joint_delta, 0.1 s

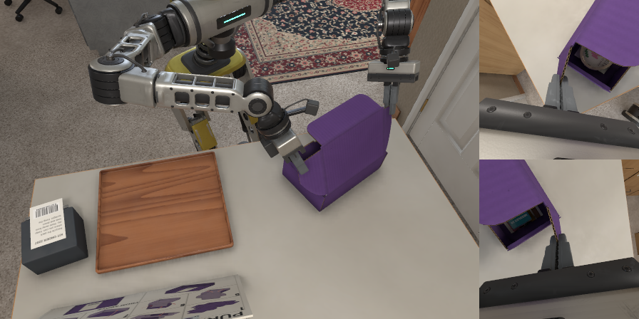R joints 114 42 -110 96 -85 55 -18, 562 -142 167, 46 27 -84, 87 -35 36, 2. L joints 124 42 -124 96 -76 47 -23, 563 165 166, 46 -28 -84, -86 -36 -36, 2. Torso joints 336. Base. Camera 858 -523 822, -49 35 -80, 59 80 -2

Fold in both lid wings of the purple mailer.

R522498473563419486764498 L508506499566388490784498 B500500500
